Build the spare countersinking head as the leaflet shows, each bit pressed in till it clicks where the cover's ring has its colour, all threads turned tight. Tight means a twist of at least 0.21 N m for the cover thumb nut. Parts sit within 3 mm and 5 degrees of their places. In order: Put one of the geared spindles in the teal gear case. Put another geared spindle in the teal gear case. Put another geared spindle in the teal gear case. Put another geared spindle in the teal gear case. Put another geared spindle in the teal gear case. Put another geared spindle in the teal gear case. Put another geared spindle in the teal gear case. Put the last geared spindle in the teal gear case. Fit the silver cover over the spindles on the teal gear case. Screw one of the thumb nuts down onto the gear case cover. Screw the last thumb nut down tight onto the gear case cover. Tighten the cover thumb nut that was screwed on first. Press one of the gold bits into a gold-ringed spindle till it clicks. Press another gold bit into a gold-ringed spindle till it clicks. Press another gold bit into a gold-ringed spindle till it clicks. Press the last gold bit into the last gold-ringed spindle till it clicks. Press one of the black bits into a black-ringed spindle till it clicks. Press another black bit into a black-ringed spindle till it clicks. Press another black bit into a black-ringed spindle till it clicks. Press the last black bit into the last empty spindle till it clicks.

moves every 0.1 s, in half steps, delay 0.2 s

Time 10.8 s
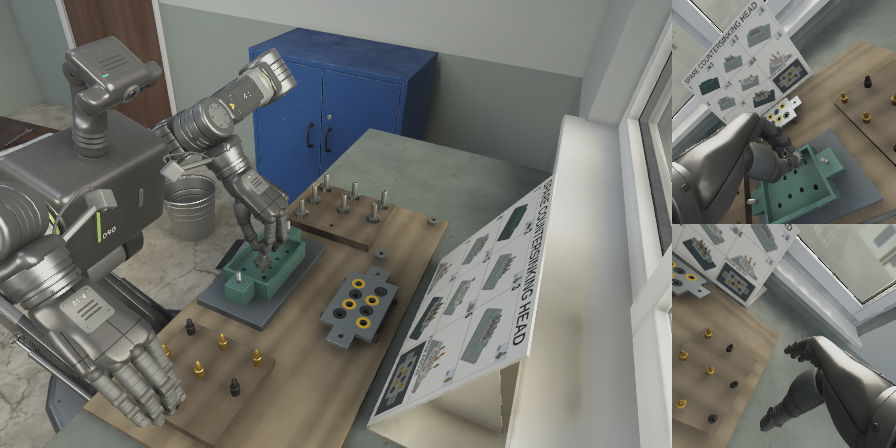C537 R449618329500600500591500458096t515488623i521606624m504606625r487607622l472604602e359609327 L475628402500600500409500542004t515464624i524446626m506445625r490459562l479460556e468584491

L500498503
hold
hold
Lm500501500
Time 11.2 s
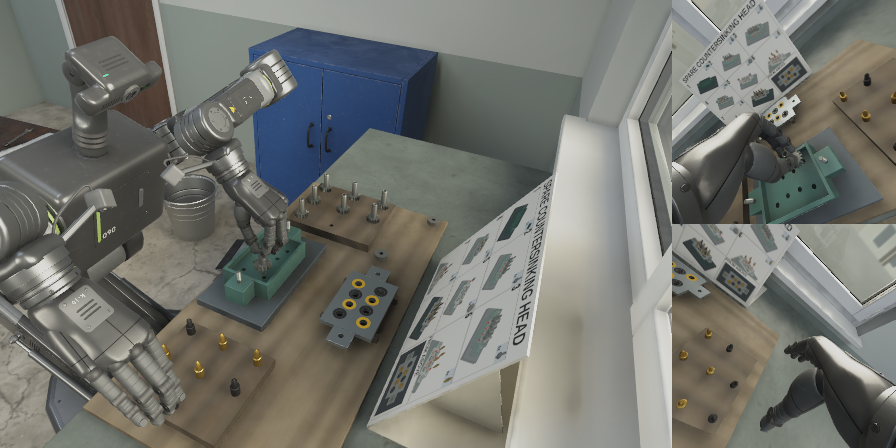C537 R448618329500600500591500458096t515488623i521606624m504606625r487607622l472604602e359609327 L475629402500600500409500542004t515464624i524446626m506445625r490459562l479460556e468585491

L498498501
L497500500
L497502500
L498504501
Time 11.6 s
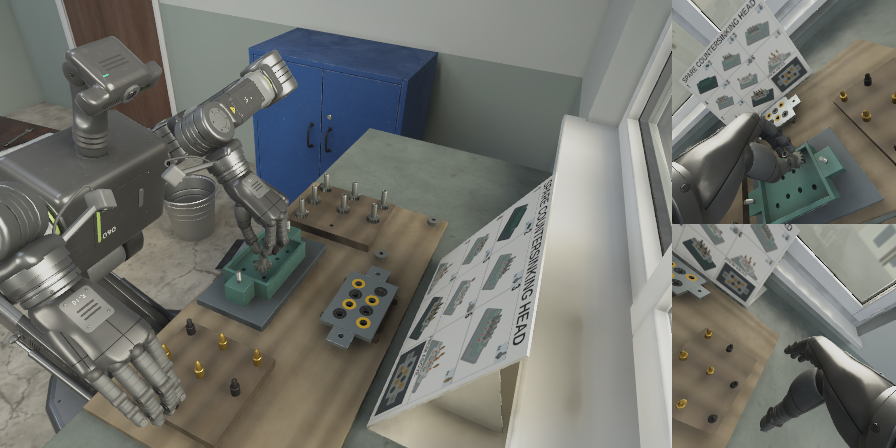C537 R448618329500600500591500458096t515488623i521606624m504606625r487607622l472604602e359609327 L475629401500600500409500542004t515464624i524446626m506444625r490459562l479460556e468585490

L500504503
L498506504
L499508506497500500500
L499514508493500500500
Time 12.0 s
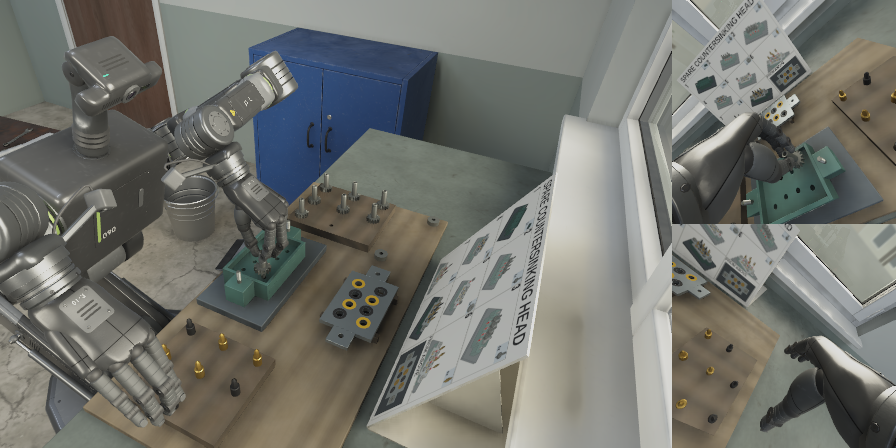C537 R448618329500600500591500458096t515488623i521606624m504606625r487607622l472604602e359609327 L475630401500600500409500542004t515464624i524446626m506444625r490459562l479460556e468585490

L499520508491500501500
L500522507
L500518503
hold
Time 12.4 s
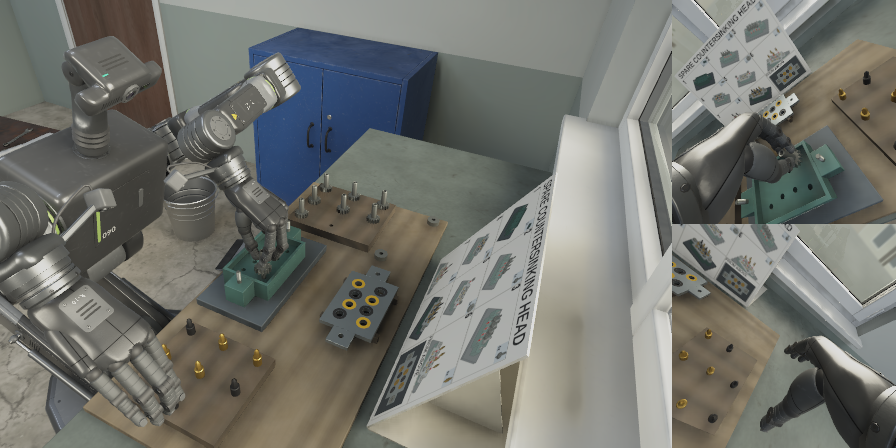C537 R448618329500600500591500458096t515488623i521606624m504606625r487607622l472604602e359609327 L475634402500600496409502542004t515464624i524446625m506444625r490459562l479460556e470587493

hold
hold
hold
L500492503
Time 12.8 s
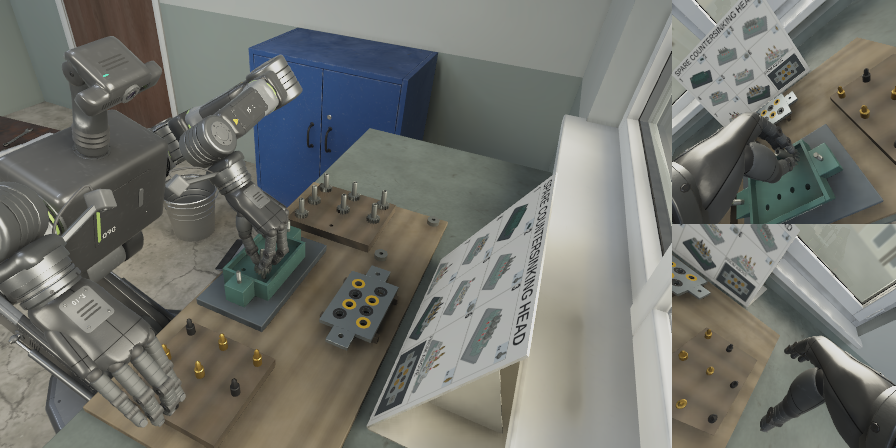C537 R448618329500600500591500458096t515488623i521606624m504606625r487607622l472604602e359609327 L475635402500600496409502542004t516464624i524447625m506444625r490459562l479460556e470587492

L500486503
L500486503
hold
hold
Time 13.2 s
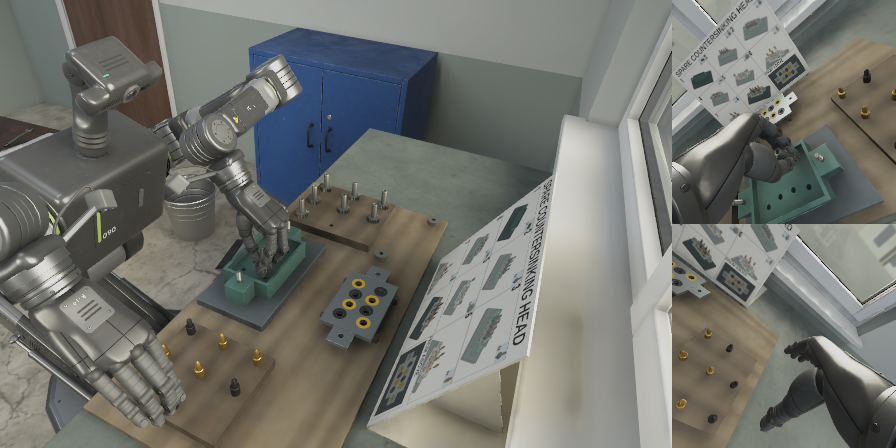C537 R448618329500600500591500458096t515488623i521606624m504606625r487607622l472604602e359609327 L475634402500600496409502542004t516464624i524447625m506444626r490459562l479460556e470587493

hold
L497496500505500494500
L496496498512500489500
L496498498510500490500
L498500501t500496499m500503498
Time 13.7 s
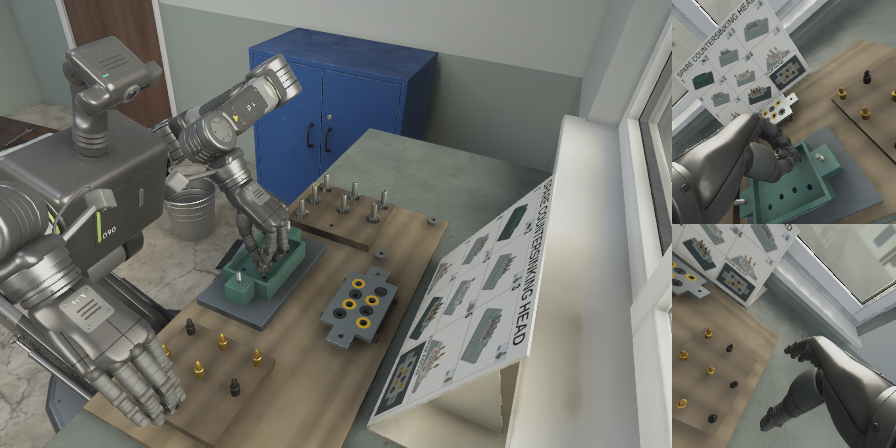C537 R449618329500600500591500458096t515488623i521606624m504606625r487607622l472604602e359609327 L475633402502600498409503542004t516464624i524447625m506444626r490459562l479460556e469586490

L500500503502500499500
hold
hold
hold
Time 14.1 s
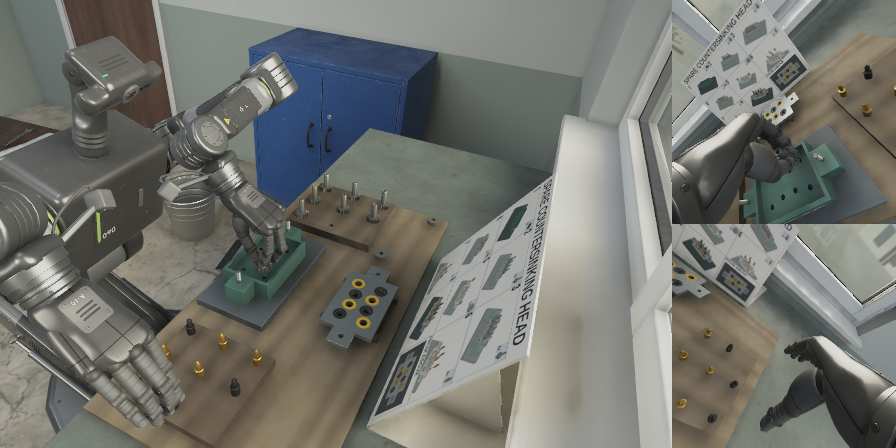C537 R448618329500600500591500458096t515488623i521606624m504606625r487607622l472604602e359609327 L475634401505600502409504542004t516464624i524447625m506444625r490459562l479460556e468586489

L497498502
hold
L497500502
L497502502
L497504502e498498497
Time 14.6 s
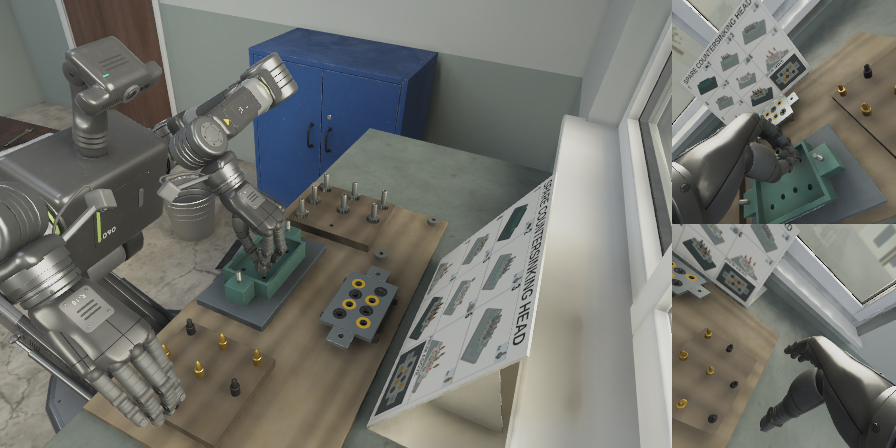C537 R448618329500600500591500458096t515488623i521606624m504606625r487607622l472604602e359609327 L474634401505600502409504542004t516464624i524447625m506444625r490459562l479460556e468586489

L500506503e500500500
L501510504497500502500e505504506
L502516506496500505500
L504518505496500505500
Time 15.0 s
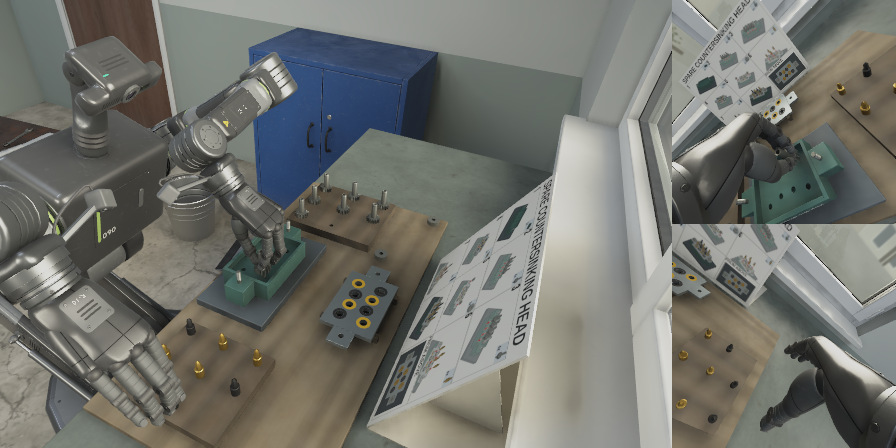C537 R448618329500600500591500458096t515488623i521606624m504606625r487607622l472604602e359609327 L474635401505600502409504542004t516464624i524447625m506444625r490459562l479460556e468586489

L500518503
L498510501
hold
hold
